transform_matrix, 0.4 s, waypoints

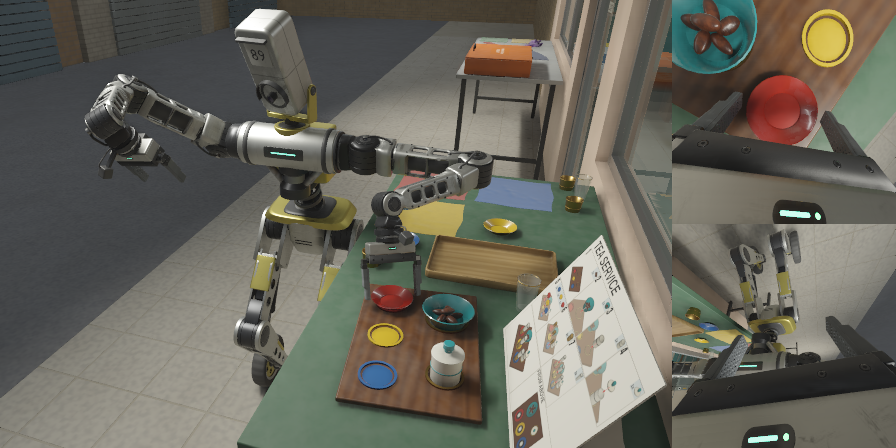R 369 -217 265, -57 17 -81, -10 -98 -14, 110. L 370 379 45, 38 19 -91, 45 -89 0, 110. Base. Camera 1401 568 755, -85 -27 -45, -31 95 0
right matrix: 0.818 -0.097 -0.566 0.369 0.002 -0.985 0.173 -0.217 -0.575 -0.143 -0.806 0.265; gripper: 0.110
left matrix: 0.809 0.450 0.379 0.370 0.408 -0.893 0.189 0.379 0.423 0.002 -0.906 0.045; gripper: 0.110
base: 0.000 0.000 0.000

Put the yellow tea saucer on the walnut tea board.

right matrix: 0.823 -0.098 -0.560 0.369 0.001 -0.985 0.174 -0.217 -0.569 -0.144 -0.810 0.265
left matrix: 0.808 0.455 0.374 0.348 0.412 -0.890 0.194 0.403 0.422 -0.002 -0.907 0.099
base: 0.000 0.000 -0.001
